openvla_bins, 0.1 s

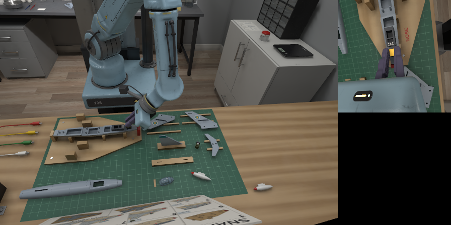R -143 28 691, -73 56 40, -15 -70 70, 12. Base. Camera 583, 6 -71 -70

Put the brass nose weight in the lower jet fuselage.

129 129 128 128 128 130 1 128 128 128
